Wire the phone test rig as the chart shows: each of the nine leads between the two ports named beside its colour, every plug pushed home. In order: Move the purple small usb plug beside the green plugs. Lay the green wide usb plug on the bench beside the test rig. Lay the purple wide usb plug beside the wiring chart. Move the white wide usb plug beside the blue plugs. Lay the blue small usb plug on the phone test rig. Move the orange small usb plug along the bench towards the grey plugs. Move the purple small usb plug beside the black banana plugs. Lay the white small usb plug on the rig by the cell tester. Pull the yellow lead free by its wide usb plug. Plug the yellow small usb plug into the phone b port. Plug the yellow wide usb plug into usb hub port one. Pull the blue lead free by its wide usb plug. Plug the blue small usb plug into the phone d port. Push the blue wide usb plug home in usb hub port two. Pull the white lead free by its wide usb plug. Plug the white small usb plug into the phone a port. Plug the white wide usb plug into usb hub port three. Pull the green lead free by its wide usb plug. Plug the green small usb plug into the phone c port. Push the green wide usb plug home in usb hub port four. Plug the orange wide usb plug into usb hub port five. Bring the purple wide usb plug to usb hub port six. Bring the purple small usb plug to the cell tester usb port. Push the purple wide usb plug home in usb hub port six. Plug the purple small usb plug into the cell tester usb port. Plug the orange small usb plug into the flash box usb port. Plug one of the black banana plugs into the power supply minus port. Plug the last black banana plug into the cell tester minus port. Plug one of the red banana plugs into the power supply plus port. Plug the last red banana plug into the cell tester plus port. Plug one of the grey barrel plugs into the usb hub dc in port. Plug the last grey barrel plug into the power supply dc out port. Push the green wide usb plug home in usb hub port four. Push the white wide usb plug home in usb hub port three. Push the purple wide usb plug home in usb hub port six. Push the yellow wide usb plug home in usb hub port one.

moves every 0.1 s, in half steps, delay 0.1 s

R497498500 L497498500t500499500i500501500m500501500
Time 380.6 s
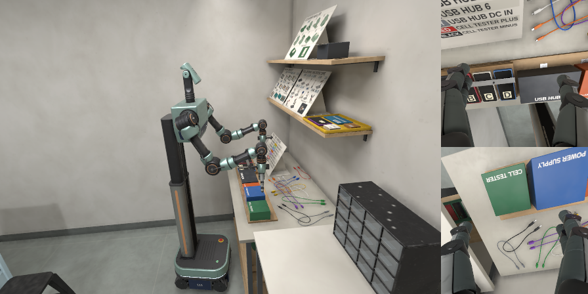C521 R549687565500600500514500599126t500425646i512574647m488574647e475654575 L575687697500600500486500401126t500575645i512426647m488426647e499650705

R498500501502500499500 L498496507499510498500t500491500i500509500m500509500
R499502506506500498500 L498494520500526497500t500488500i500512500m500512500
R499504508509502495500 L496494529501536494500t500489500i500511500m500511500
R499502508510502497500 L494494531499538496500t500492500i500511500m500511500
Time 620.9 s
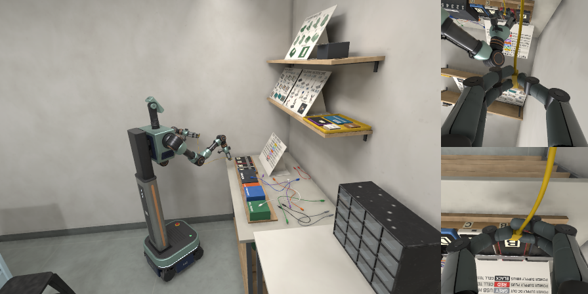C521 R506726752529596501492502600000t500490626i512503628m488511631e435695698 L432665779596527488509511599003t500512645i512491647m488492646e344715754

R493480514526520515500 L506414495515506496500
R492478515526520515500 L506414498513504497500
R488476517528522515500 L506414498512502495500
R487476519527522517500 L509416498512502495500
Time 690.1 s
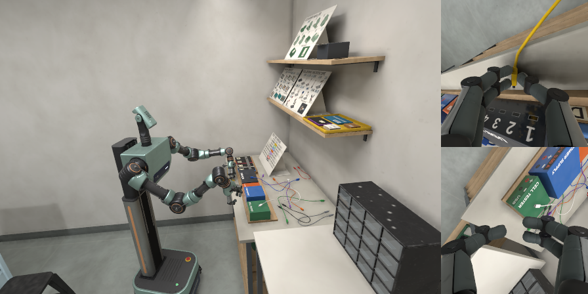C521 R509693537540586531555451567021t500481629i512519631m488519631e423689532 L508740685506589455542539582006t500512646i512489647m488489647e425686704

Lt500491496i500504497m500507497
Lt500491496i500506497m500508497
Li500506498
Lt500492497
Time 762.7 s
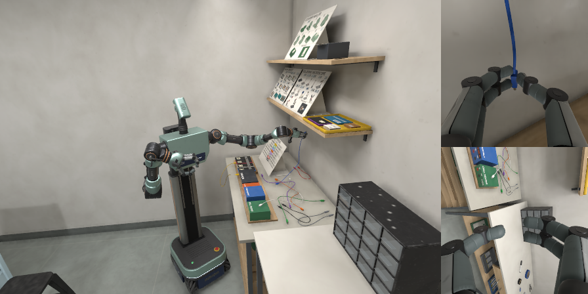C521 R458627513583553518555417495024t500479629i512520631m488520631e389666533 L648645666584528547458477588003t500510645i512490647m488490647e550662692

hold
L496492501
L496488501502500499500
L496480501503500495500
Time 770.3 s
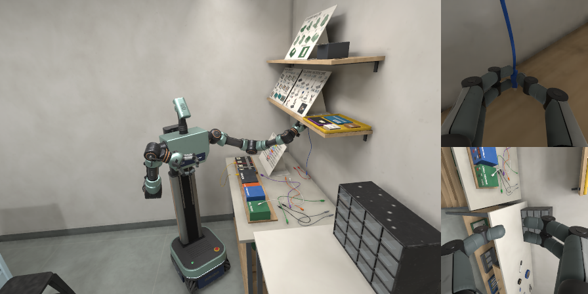C521 R458627513583553518555417495024t500479629i512520631m488520631e389666533 L653615663578460549440478577003t500510645i512490647m488490647e549669680

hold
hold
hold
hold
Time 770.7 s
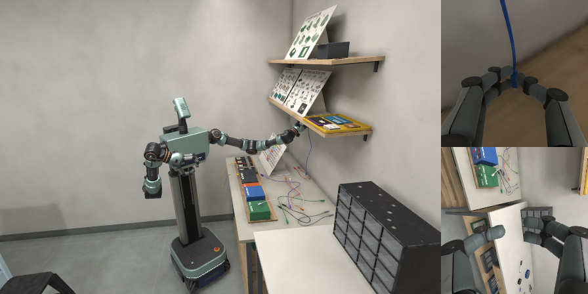C521 R458627513583553518555417495024t500479629i512520631m488520631e389666533 L653615663578460549440478577003t500510645i512490647m488490647e549669680

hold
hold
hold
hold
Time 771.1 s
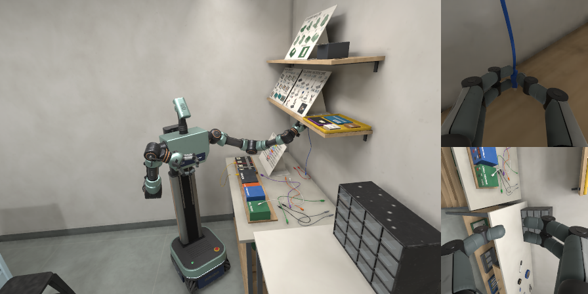C521 R458627513583553518555417495024t500479629i512520631m488520631e389666533 L653615663578460549440478577003t500510645i512490647m488490647e549669680

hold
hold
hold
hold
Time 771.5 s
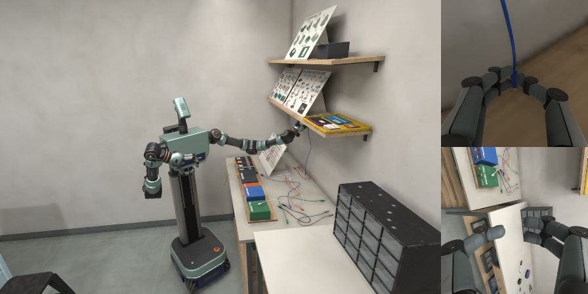C521 R458627513583553518555417495024t500479629i512520631m488520631e389666533 L653615663578460549440478577003t500510645i512490647m488490647e549669680

R496500501 L490496501
R496502501 L484496500
R494504499502502499500 L477496501499498498500
R494504499502504499500 L472496500
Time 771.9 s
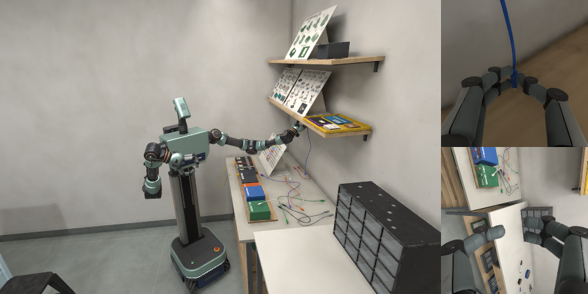C521 R458627513583553518555416495024t500479629i512520631m488520631e389666533 L651615663578461549440478577003t500510645i512490647m488490647e549669681

R493508498 L463496499
R493510498503504500500 L457496499500498500500
R493510498503506500500 L450496500
R495512497502506499500 L445496499499496498500
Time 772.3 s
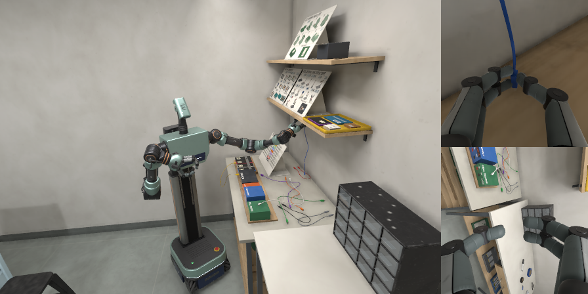C521 R457629512583553517554417492024t500479629i512520631m488520631e387668534 L644615663577461550439479576003t500510645i512490647m488490647e548669686

R493516495502506499500 L438496497t500486493i500511495m500512495
R492518496503506500500 L432496497499496498500t500484492i500512494m500513494
R492518496504508499500 L425496497499496498500t500482491i500514494m500515493
R492520496504508499500 L418496498499494498500i500514494
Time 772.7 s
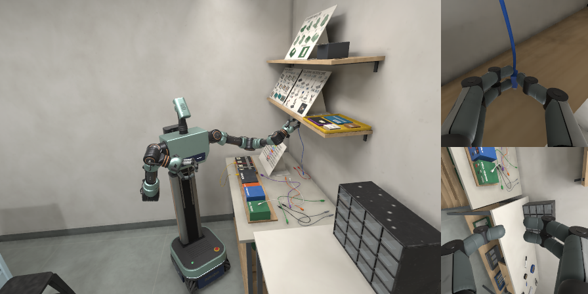C521 R457633511584552514554417488024t500479629i512520631m488520631e384671535 L631615662575460552437480575002t500510645i512491646m488490647e547668693

R491524495504510499500 L411494499499494498500
R491526495504510499500 L404496497497494497500
R491526495504510499500 L402496495
R491526495504510499500 L404494497499494498500
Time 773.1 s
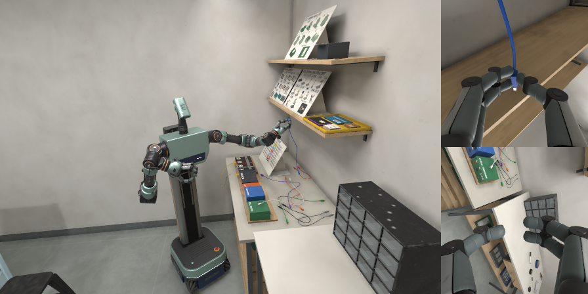C521 R456638510585551510552417481024t500479629i512520631m488520631e380675536 L612615660573460555435481573002t500510645i512491646m488490647e546664700

R491528495504510499500 L408484496496496501500
R492528496506510501500 L417474491494498505500
R492528496506510501500 L426452483493502511500
R492530496504510499500 L434434477491508518500
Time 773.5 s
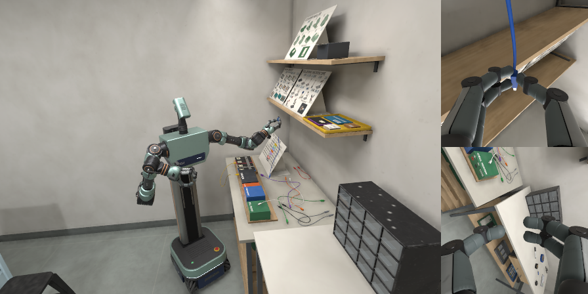C521 R454644508586551505550418474024t500479629i512520631m488520631e374679539 L594611658574464557434481573002t500510645i512491646m488490647e546668697

R491530495504510499500 L437426474490510519500
R489530496506510501500 L442426471491510518500
R490528498506508501500 L463442458496518514500
R492528496504508499500 L488460442499526511500
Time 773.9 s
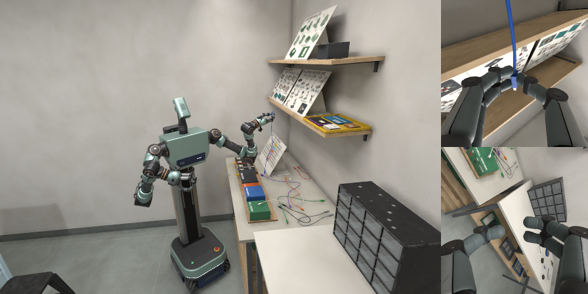C521 R453651507586551501548419468024t500479629i512520631m488520631e369683542 L583597652582479553444478580002t500510645i512491646m488490647e544680662

R493528501503510500500 L509476430501532507500
R493528501503510500500 L518484422498536504500t500483492i500512495m500514494
R493528501506510501500 L519488417500540503500t500485493i500511496m500512495
R493530498506510501500 L515486412500540503500t500486494i500510496m500511495
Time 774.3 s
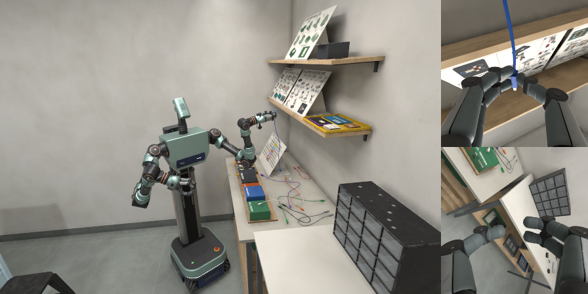C521 R452657506586551496546420462024t500479629i512520631m488520631e364687545 L585593635594484532465476591002t500510645i512491646m488490647e537678640

R493530498504510499500 L510486409500540503500t500485493i500511495m500512495
R490530498504510499500 L506484404497540503500t500486493i500510495m500511495
R490528498506510501500 L500484403497540503500t500485493i500511495m500513495
R492526499506508501500 L495484410498538501500t500483492i500513495m500514494
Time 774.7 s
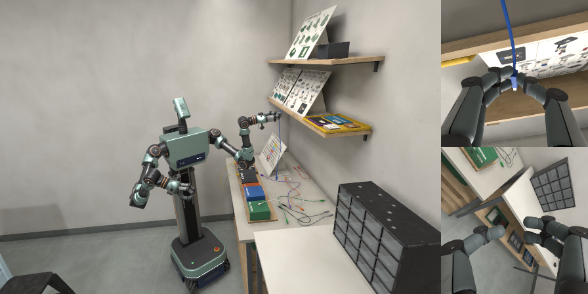C521 R450664505586551492543421456024t500479629i512520631m488520631e359689548 L587590615599486504493477597003t500510645i512490646m488490647e533676630

R496516501503506500500 L497490443500524500500t500481490i500514494m500515493
L499496483500510500500
Lt500484492i500512495m500514494
Lt500487494i500510496m500511495
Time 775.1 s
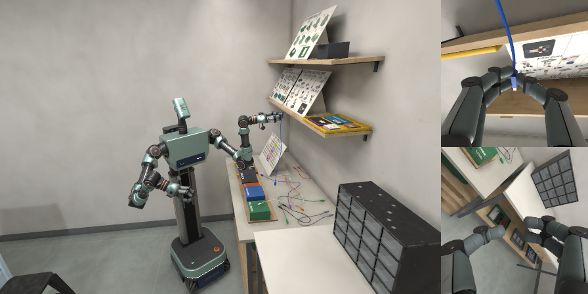C521 R449667505585551490541422453024t500479629i512520631m488520631e356691550 L587589604599487490507477597002t500510645i512490646m488490647e530674625

hold
hold
L500498503
L501500504
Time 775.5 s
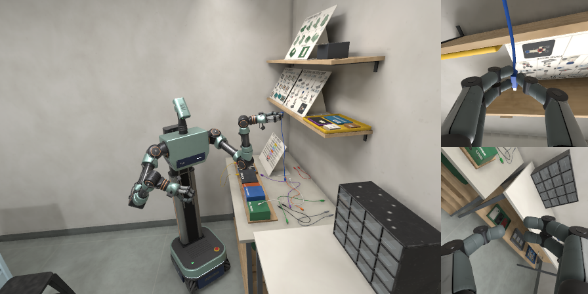C521 R449667505585551490541422453024t500479629i512520631m488520631e356691550 L587589604599487489507477597003t500510645i512490646m488490647e530674625

hold
hold
hold
L500498503
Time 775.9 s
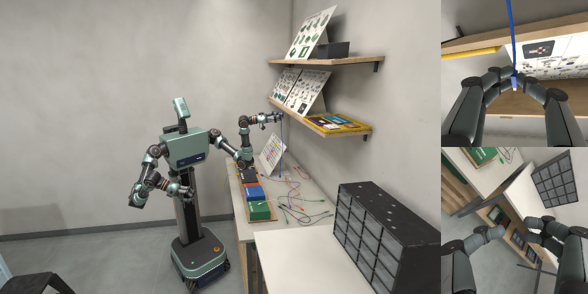C521 R450667505585551490541422453024t500479629i512520631m488520631e356691550 L587589604599487489507477597003t500510645i512490646m488490647e531674626

hold
hold
hold
R496510501502504499500 L494492461498514501500
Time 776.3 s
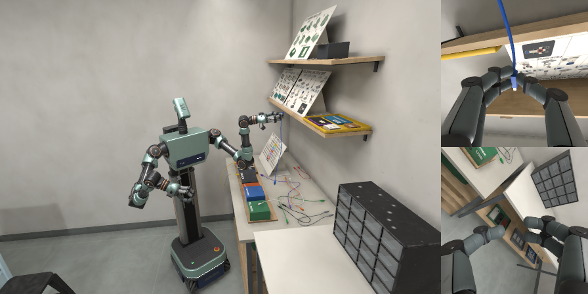C521 R449667505585551490541422453024t500479629i512520631m488520631e356691550 L587589604599487490507477597003t500510645i512490646m488490647e531674626

R492524499504508499500 L487486419500530503500
R490530498506510501500 L478482399500540503500
R489528499506510501500 L475482398498540504500t500486493m500512495
R490526501504510499500 L473484402498540504500t500484492i500512495m500513494
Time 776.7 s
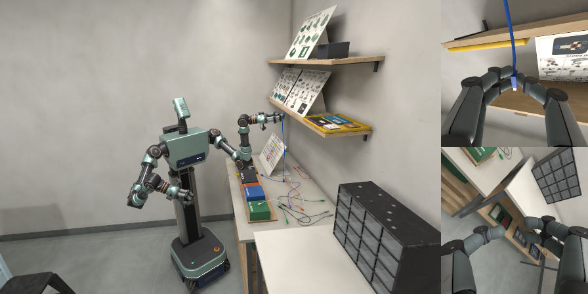C521 R448672504585552487539424448024t500479629i512520631m488520631e353692553 L584587587595489469528477593003t500510645i512490646m488490647e527671620

R490528501504510499500 L469484401498540504500t500482491i500514494m500515493
R492526499504508499500 L465484404500540503500m500516493
R489526499506510501500 L461486400500540503500t500484492i500512495m500514494
R489526499504510502500 L456488404498540504500t500482491i500513494m500515493
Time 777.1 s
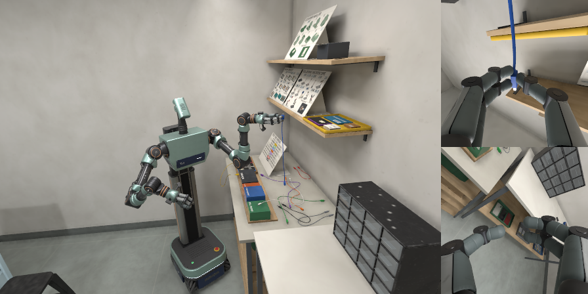C521 R446678503584552483534425443024t500479629i512520631m488520631e349693556 L578584565583491444553479582002t500510645i512490646m488490647e523667613

R489528499503510500500 L452488405499540506500i500514493
R490526501504510499500 L450488409501540504500
R490524501504510499500 L447490411501540504500i500514494
R489524499504510499500 L443490412501540507500
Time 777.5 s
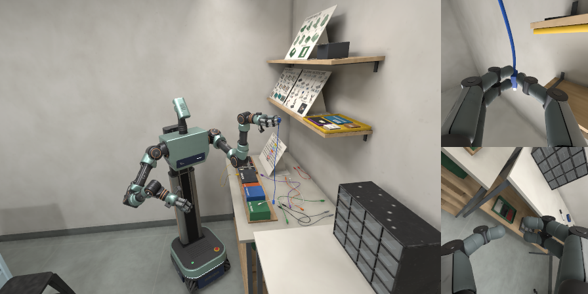C521 R444684503582553478530428438024t500479629i512520631m488520631e344694560 L567582544564494423575482564002t500510645i512491646m488490647e518662608

R487526500504510499500 L440492412501540507500
R487524500506510501500 L437492415502538506500
R487524500506510501500 L434492417502540506500
R487524500504508499500 L432492421501540507500
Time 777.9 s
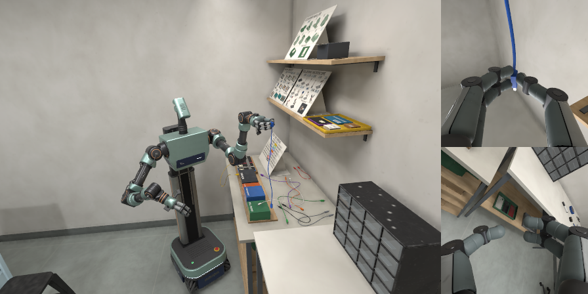C521 R442690502581553474525430433024t500479629i512520631m488520631e340694563 L554581524541498409590485540002t500510645i512491646m488490647e515656604

R487524503504508499500 L430494423502540509500
R488522502504510499500 L432494431501536507500
R488518502503510500500 L436494439501534507500
R488516502503508500500 L442496446501530507500
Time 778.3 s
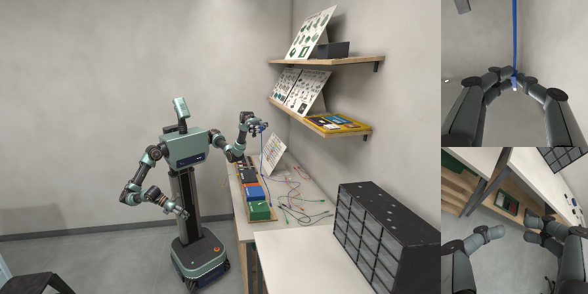C521 R439695501579554471520432429024t500479629i512520631m488520631e336694566 L538580507514501401599490514002t500510645i512491646m488490647e511649600

R490516501503506500500 L446494451501528507500
R491514502503506500500 L449494457501526507500t500484492i500512495m500514494
R491512502502506499500 L456494463499522506500t500486493i500510496m500512495
R493510504502506499500 L460494468499520506500t500487494m500511495
